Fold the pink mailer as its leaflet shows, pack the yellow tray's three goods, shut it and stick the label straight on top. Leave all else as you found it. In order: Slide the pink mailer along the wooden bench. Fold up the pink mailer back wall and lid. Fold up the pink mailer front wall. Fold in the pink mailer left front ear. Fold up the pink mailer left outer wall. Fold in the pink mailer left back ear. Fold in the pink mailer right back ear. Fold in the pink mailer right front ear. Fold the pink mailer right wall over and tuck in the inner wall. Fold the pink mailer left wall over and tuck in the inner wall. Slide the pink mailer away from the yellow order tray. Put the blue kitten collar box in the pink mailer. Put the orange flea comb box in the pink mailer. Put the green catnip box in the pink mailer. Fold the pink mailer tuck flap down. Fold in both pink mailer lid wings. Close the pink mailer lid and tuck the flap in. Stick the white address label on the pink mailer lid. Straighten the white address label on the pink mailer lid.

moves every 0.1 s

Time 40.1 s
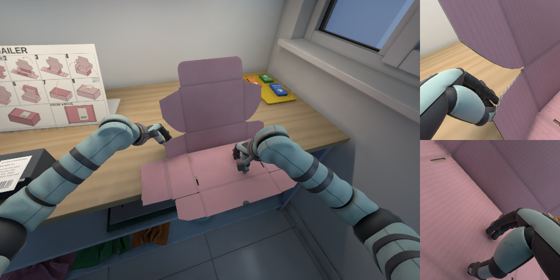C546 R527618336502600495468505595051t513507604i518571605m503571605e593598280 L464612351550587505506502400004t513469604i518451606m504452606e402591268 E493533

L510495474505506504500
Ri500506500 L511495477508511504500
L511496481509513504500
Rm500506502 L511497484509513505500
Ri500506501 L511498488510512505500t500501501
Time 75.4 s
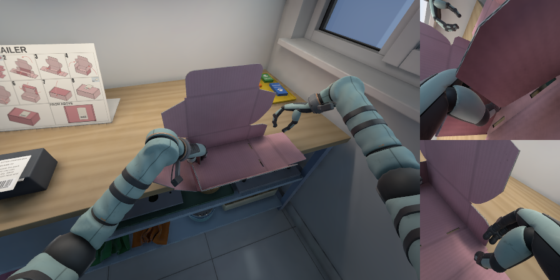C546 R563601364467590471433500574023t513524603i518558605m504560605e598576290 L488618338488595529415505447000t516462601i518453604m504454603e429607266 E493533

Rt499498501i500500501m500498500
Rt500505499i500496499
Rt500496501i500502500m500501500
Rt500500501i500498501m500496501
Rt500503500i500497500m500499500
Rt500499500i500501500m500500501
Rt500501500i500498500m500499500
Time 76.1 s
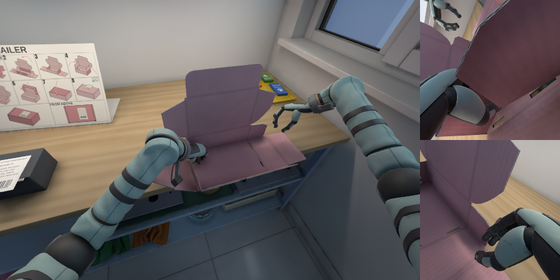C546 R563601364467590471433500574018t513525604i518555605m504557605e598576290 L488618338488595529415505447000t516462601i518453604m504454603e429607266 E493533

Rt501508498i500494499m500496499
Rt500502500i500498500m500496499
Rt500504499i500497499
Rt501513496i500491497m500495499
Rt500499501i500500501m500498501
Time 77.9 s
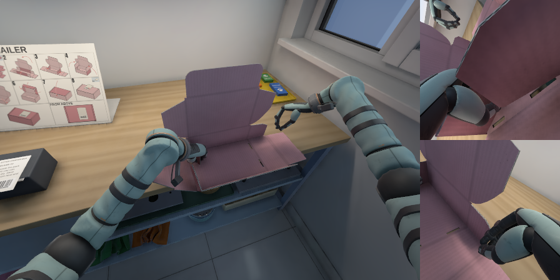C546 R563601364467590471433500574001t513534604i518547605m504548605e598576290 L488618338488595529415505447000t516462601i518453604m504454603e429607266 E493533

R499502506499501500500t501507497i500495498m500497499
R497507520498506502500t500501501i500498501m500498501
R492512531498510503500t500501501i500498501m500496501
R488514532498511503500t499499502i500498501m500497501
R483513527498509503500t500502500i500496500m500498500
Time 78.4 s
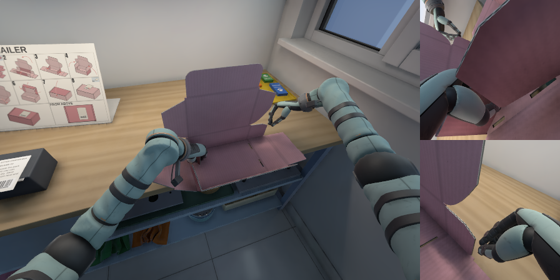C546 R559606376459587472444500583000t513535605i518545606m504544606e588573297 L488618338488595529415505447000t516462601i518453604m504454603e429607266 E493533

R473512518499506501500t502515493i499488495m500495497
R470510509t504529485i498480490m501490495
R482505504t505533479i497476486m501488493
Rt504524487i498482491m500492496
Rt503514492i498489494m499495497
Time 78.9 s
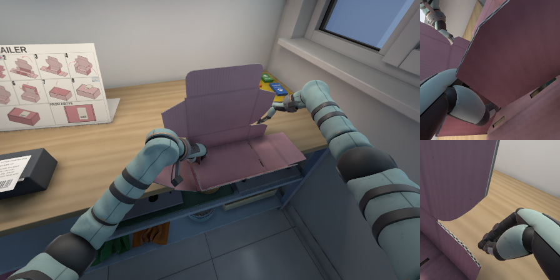C546 R549609380458587473447500585000t511542602i518539604m503542604e580572301 L488618338488595529415505447000t516462601i518453604m504454603e429607266 E493533

R501500500t502505497i500497498m500498499
Rt502497500i502502501m500501501
Rt502497500i504502502
hold
hold
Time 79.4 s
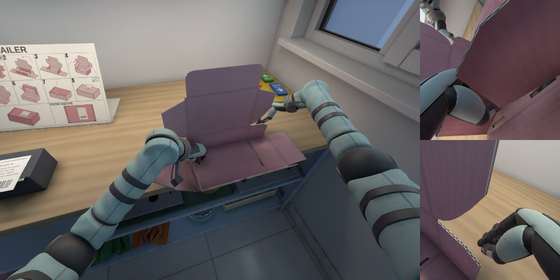C546 R549609380458587474447500585000t511538602i520542606m503544605e580573300 L488618338488595529415505447000t516462601i518452604m504454603e429607266 E493533

R500501501
R500502502
hold
R501500501
hold
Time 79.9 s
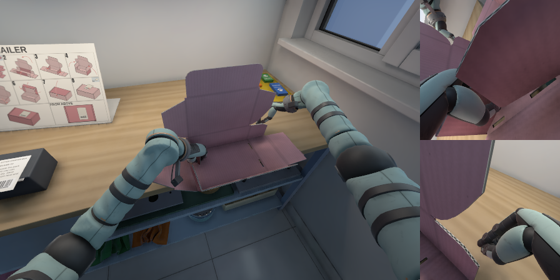C546 R550609380458587474447500585000t511538602i520542605m503544605e579572301 L488618338488595529415505447000t516462601i518453604m504454603e429607266 E493533

hold
R502502489501498501500t501500500
R504503477503496501500
R505504473506492501500i499500500
R504504476509488502500
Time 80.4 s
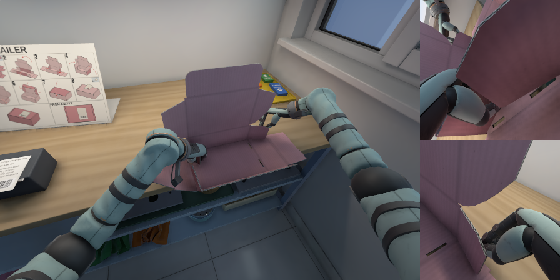C546 R551610372459588476442495581000t511538602i519542606m503544605e589580294 L488618338488595529415505447000t516462601i518453604m504454603e429607266 E493533

R502504479510487502500m501499500
R500504481510488502500
R498504484510488502500m501499499
R497503486510487502500t502512495i499491496m500495497
R496503488510488502500t504524487i498482490m501491494
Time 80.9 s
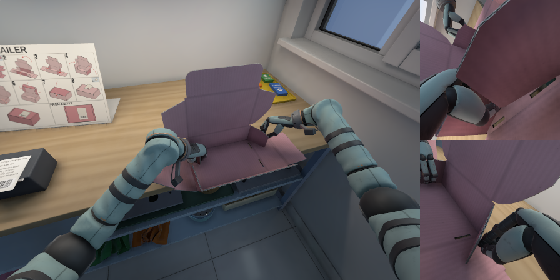C546 R551613362461591485423477560000t511540601i519540605m503543605e595588286 L488618338488595529415505447000t516462601i518453604m504454603e429607266 E493533

R495503488510488502500t506530482i497479487m501489493
R495503488511488502500
R494503489511488502500
R493503490511489502500t507527483
R491504490511489502500t505520488i500489494m501491495
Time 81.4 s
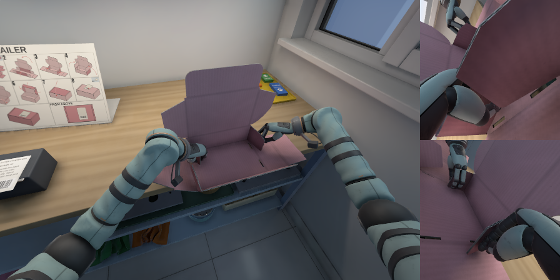C546 R548614356459591497414463535000t510544601i517535602m502544605e595594282 L488618338488595529415505447000t516462601i518453604m504454603e429607266 E493533

R487505490510489502500t503513493i500494497m501493497
R482505490510490501500t502505497i502499501m502496498
R474506490510492498500t502497501i504504503m502498500
R467507489508494496500t501495501i504506503m502499500
R472506492505496496500t499498500
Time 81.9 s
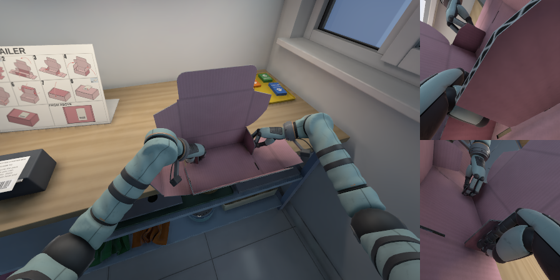C546 R538615352458590507412457518000t511540602i520539604m502540605e591599279 L487618338486595529415504447000t515466602i518455603m504458601e427607266 E493533

Rt499499500i501502501m501503501
R491504500500498497500t499500500m501501500 Lt502473484
hold
hold
Rt498499500
hold
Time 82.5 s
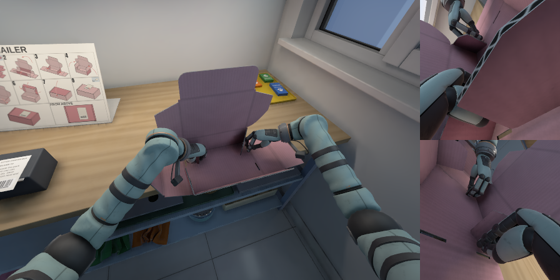C546 R536616352459591507410459515000t511541601i520540605m503542605e591600279 L488618338487595529415505447000t516465602i518455603m504458601e429607266 E493533

R502500502499500499500
R517499506494505500500
R531498512490510500500i501501501
R531496516489511499500
R523492518489510497500
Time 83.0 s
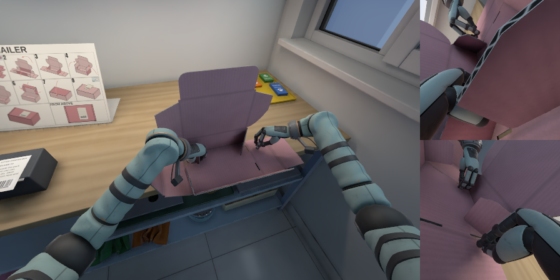C546 R545616355460592502412461528000t511541601i521540605m503543605e594596281 L488618338487595529415505447000t516465602i518455603m504458601e429607266 E493533

R516478516493507497500t498499500
R514464512499504499500i501502501
R514460501506504501500t498496500i502504501m500501500
R514463489511507501500t497493501i502506502m500503501
R515470480512510502500t497486501i501512503m499509501
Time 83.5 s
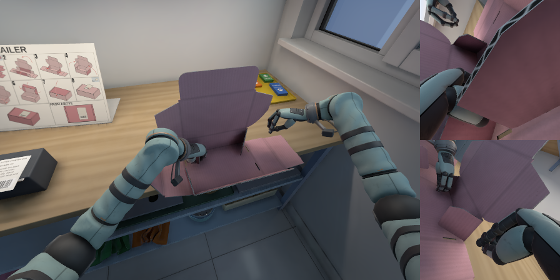C546 R555598358462592508416462540000t511539601i522542605m503543605e602589280 L488618338487595529415505447000t516465602i518455603m504458601e429607266 E493533

R515478475510511503500t497491501i499506501m500505500
R514487468507512503500t500490501i499509501m500508500
R513496462505513503500t501497501i499503500m500502500e519519451
R513502458503514503500t502493502i500511501m500507500e514520446
R514506458502514503500t502498501i499505499m500501499e511518444
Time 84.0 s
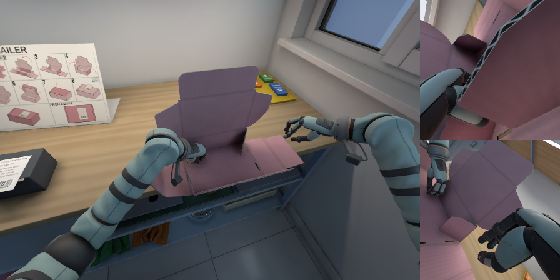C546 R563592341462588530430452553012t510526603i520549607m503552606e614597255 L488618338487595529415505447000t516465602i518455603m504458601e429607266 E493533

R513512459501514502500t502494501i499510500m501506500e505518444
R511515464500513501500i499509499m501505500e499517449 L501511500
R507510478500508501500i499506499
hold
hold
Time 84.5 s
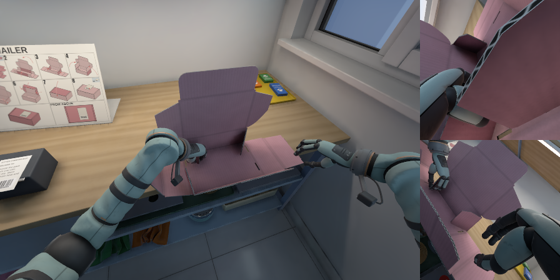C546 R568597326467586538442450564025t511521604i519559607m504558606e615604235 L488618339487595529415505447000t516465602i518455603m504458601e429607267 E493533

Rt501499501i499499499
R499502499
R490512489i499500499
R482521482t501498500i500503500m500502500
R483521492499504500500i500503500
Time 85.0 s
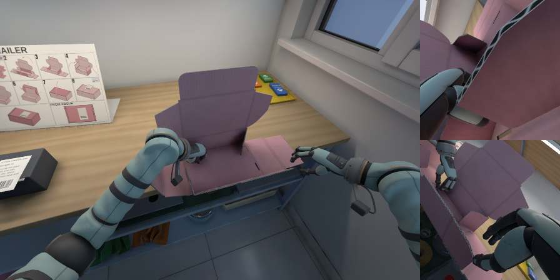C546 R563602322466586538442450564027t512520605i518559605m504559606e612607230 L488618339487595529415505447000t516465602i518455603m504458601e429607267 E493533

R488517507499508500500
R491516514500506500500t500496500i500504500m500504500
R491514517500501500500t500498500i500502500m500502500
R488503522500493500500t500495500i500505500m500505500e496501527
R486492525500487500500t500498500i500501500m500501500e503492539
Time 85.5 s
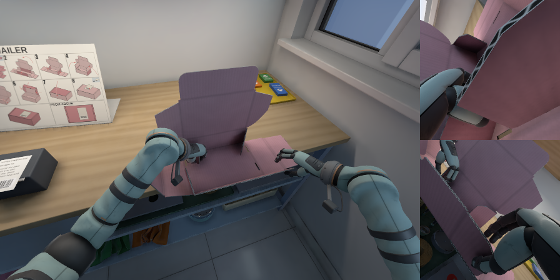C546 R557609329468587538444450566035t513516605i518563605m504563606e606612236 L488618339487595529415505447000t516465602i518455603m504458601e429607267 E493533

R485488521500484500500t500494500i500506500m500506500e506487539
R483489515500483500500t500498500i500501500m500502500
R481491511500483500500t500494500i500506500m500507500
R480492509500483500500t501498500i500502500m500502500
R479494506500483500500t501494500i500507500m500506500
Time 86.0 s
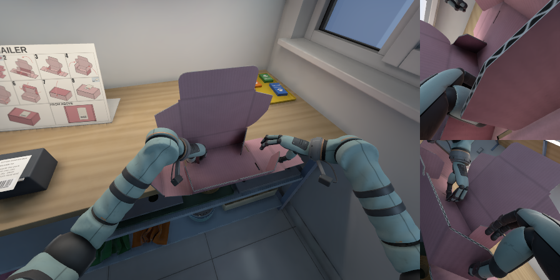C546 R547604337458587526426450545051t511506605i518569606m504570606e607606255 L488618339487595529415505447000t516465602i518455603m504458601e429607266 E493533

R479495503500483500500t502497500i500503500m500503500
R479497500500483501500t502495500i500506500m500506500
R479499498499484501500
R479501496499484500500
R480503493500483500500
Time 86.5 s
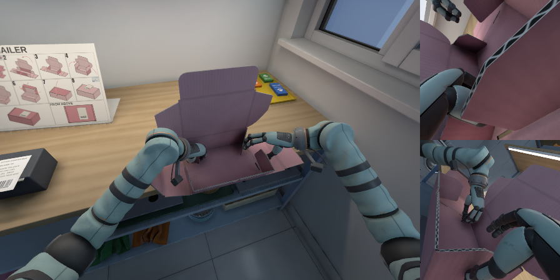C546 R535603335452587511415450519063t513499604i518575606m504576606e603602267 L488618338487595529415505447000t516465602i518455603m504458601e429607266 E493533

R481506489500483500500t501501500
R482510486500483500500t501502500
R484514480500483500500t501503500
R487515477499485500500t501503500
R492509485499491500500t501503500
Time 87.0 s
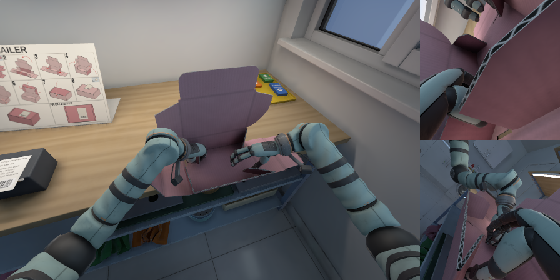C546 R526609325451587495414450491062t513501604i518576606m504576606e598603271 L488618338487595529415505447000t516465602i518455603m504458601e429607266 E493533

R498503496t501503500
hold
hold
hold
Rt500501500
hold
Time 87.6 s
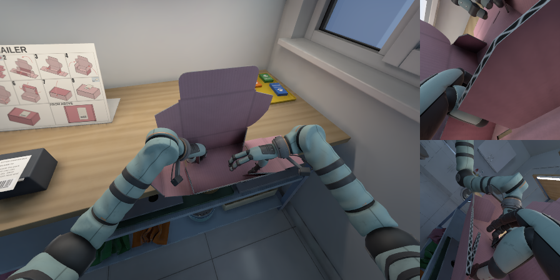C546 R525609324451587494414450489060t513504604i518576606m504576606e598603271 L488618338487595529415505447000t516465602i518455603m504458601e429607266 E493533

R501498503500501501500t500503500i500498499m500498499e497502500
R509491512500507502500t500505500i500499500m500499499
R518483522500513503500t500511500i500495500m500497499
R526481521500515505500t501521498i499487500m500493500
R532483516500515506500t501523497i499485499m500491499
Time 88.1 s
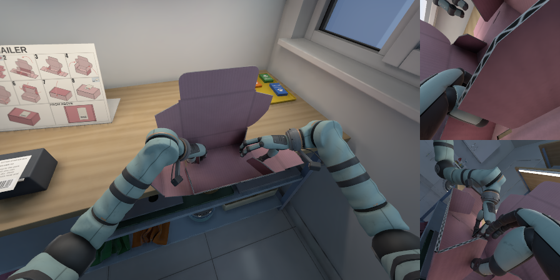C546 R534602332445584503416445505038t513518604i518567605m504571605e601602269 L488618338487595529415505447000t516465602i518455603m504458601e429607266 E493533

R535486509501513508500t502526493i499482497m500488498
R536489503502512510500t499489501i500503500m500499500
R538494503502512510500t499482503m500502501
R541499505502511510500e502510480
R540506502503509510500
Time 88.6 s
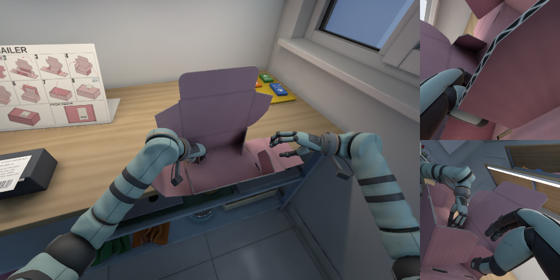C546 R555598335433572520431430520041t513513604i517566605m504567605e606605258 L488618338487595529415505447000t516465602i518455603m504458601e429607266 E493533

R536514495503508510500
R530523485503507510500
R524527479503506509500
R513518486502504505500
R503506495
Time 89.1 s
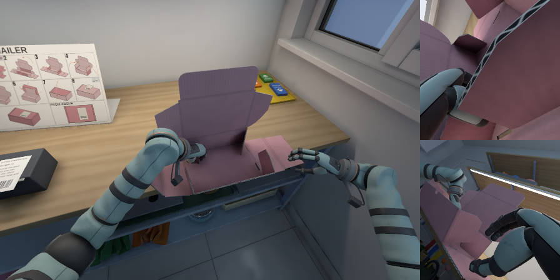C546 R567608329427560531444420523044t512511605i517567605m504568605e603613243 L488618339487595529415505447000t516465602i518455603m504458601e429607266 E493533

hold
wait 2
R500500501
R499508502500500501500t500497500i500503500m500503500
R496521503501500502500
R492527506501500502500t500496500i500505500m500504500
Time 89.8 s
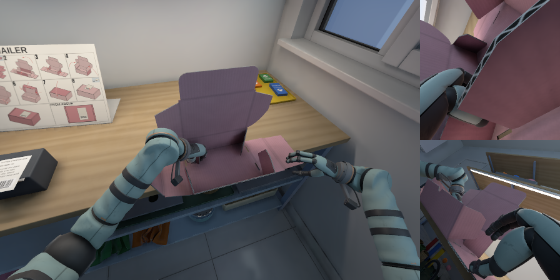C546 R566613329426559531445419523047t512509605i517569605m504569605e601615243 L488618339487595529415505447000t516465602i518455603m504458601e429607266 E493533

R489524510500500502500t500497500m500503500
R484516516500500501500
R479509521
R481496518501500500500
R491480508502500499500
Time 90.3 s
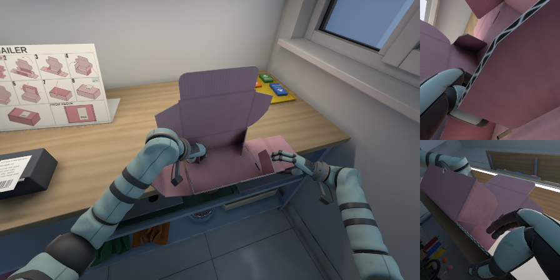C546 R558620336424557531447418522053t512507605i517572605m503572605e593617250 L488618339487595529415505447000t516465602i518455603m504458601e429607266 E493533

R497472500505500496500
R495473496509499493500
R490476494511499490500
R486479493512500488500
R483482493511499487500
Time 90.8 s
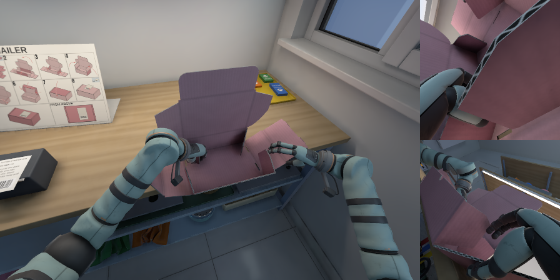C546 R553607335432561540437423510055t513505605i517572605m503572605e596616249 L488618338487595529415505447000t516465602i518455603m504458601e429607266 E493533

R479484492510498487500
R477487491509498487500
R477491491509496486500t501503500
R479495491509494486500t501504500
R482498491508493487500t502506500e500498507
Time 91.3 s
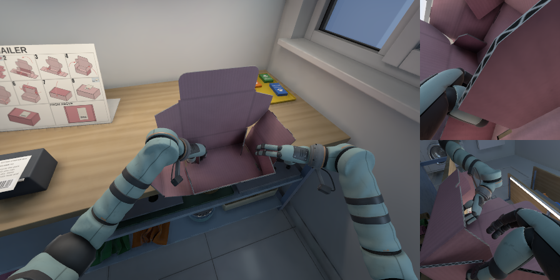C546 R541601330448569550417445491059t511500604i517572605m503572605e597615250 L488618338487595529415505447000t516465602i518455603m504458601e429607266 E493533

R487499493506494490500t502509500
R493499497t503512500
Rt503514500
Rt503515500
R498495501497502501500t504516500
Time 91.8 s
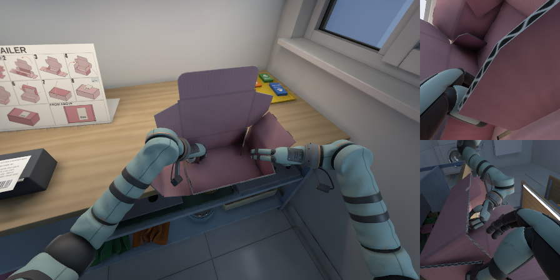C546 R539601328452571552413453483061t511499604i517572605m503572605e597614252 L488618338487595529415505447000t516465602i518455603m504458601e429607266 E493533

R501489504492506501500t504517499
R506485506489509501500t503518499
R512486506488510500500t502517499
R515488504489511500500t502515499
R515490501490512501500t501511500
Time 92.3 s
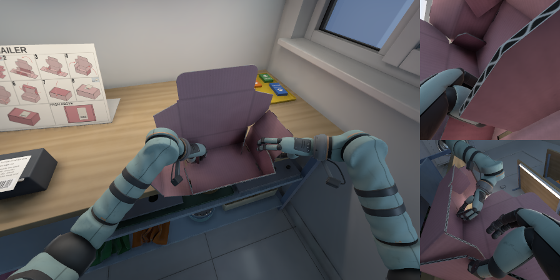C546 R544595331460580546412453506050t514510604i517572605m503572605e604608254 L488618338487595529415505447000t516465602i518455603m504458601e429607266 E493533

R514493497490513501500t500509500 L500510500
R513495493490513500500t500507500 L500507500
R513496491490513500500t500505500e511494489 L499506503
R513497490491513500500t500502500 L497505508
R510499493493509500500t499494500 L496506512
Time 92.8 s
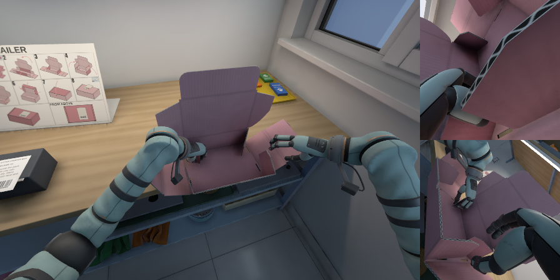C546 R552593326470587539417456535043t514516604i517572605m503572605e611604249 L488618340487595528415504447000t517464601i519454603m504458601e429606267 E493533

R504500498496504500500t499491500 L495506514
Rt499491500 L493506514
L492506514
L493508511
L495511506t499475486
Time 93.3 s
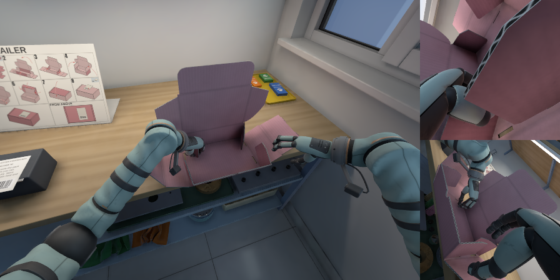C546 R553593326472588537419457539053t513507604i517572605m503572605e612603248 L486618346488595528415505447000t518464601i519454604m504458601e429603270 E493533

L497512503t500475485m500502499
hold
L496512503
hold
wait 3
R498499502
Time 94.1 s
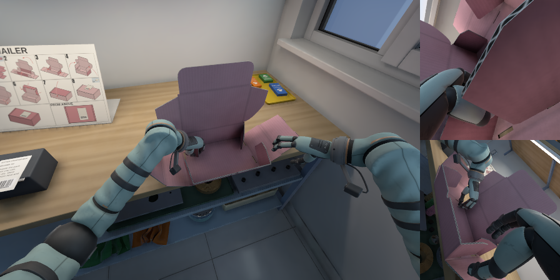C546 R553593326471588537419457539053t513507604i517572605m503572605e612603249 L486618347488595529415505447000t518464601i519454603m504458601e429604271 E493533

hold
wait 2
R499501502 L496513503
Re497499497 Le501499495
Re495496495 L496514503e502494493
R498501501e493494493 Le502489491
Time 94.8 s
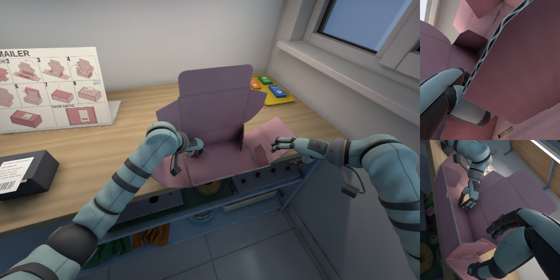C546 R553596328471588537419457539053t513507604i517572605m503572605e611605249 L486621348488595529415505447000t518464601i519454603m504458601e429604271 E493533

Re491493491 Le502486490
Re490491490 Le503484489
Re490489490 Le504482489
R499500502e490489490 Le505481490
Re490489491 L496513502e505482491
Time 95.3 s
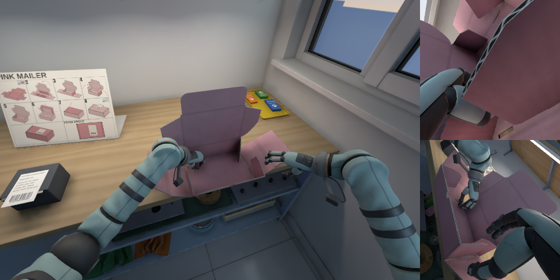C542 R551608335471588537419457539053t513507604i517572605m503572605e605612251 L485633355488595529415505447000t518464601i519454603m504458601e430606273 E493533

R499500501e491490492 Le505483492
R499499501e493491493 Le505486494
Re495492495 L496512502e504489495
Le503493497
hold
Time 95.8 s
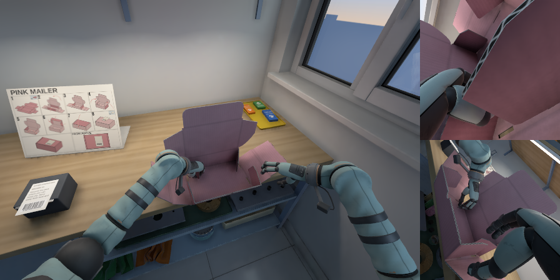C540 R551617339471588537419457539053t513507604i517572605m503572605e600616252 L484642359488595529415505447000t518464601i519454603m504458601e431607275 E493533

hold
hold
hold
hold
R498499502 L495512502
R496499503 L493512502 B499498500
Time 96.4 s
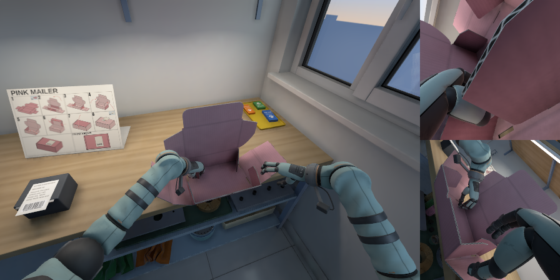C540 R551617339471588537419457539053t513507604i517572605m503572605e600616252 L484642359488595529415505447000t518464601i519454603m504458601e431607275 E493533

R494499503 L491512503 B498496500
R493499502 L490512503 B498494500
R492500503 L488512503 B498493500
R490500504 L486512504 B497491499
R488499504 L485512504 B496490499
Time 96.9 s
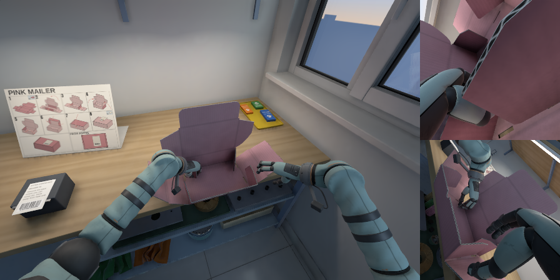C540 R548617340471588537419457539053t513507604i517572605m503572605e599616254 L481642360488595529415505447000t518464601i519454603m504458601e430607275 E493533

R488499504 L484512504 B496489500
R487500504 L483512505499499501500 B496488500
R485500505 L482512505 B496487499
R484499505 L481512505 B495486499
R484499505 L480512505 B495486499
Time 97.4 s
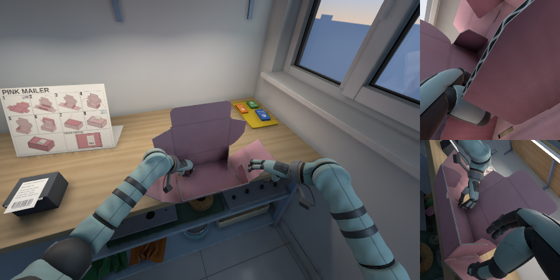C540 R540617341472588537419457539053t513507604i517572605m503572605e595617257 L473642362488595529416505447000t518464601i519454603m504458601e425607274 E493533

R484500505e488504508 L480512505 B495485499
R483500506 L480512506 B495485499
R483500506 L480512506 B494485499
R483500505500499500500 L480512505 B494485499
R484500505 L481512505 B495485500
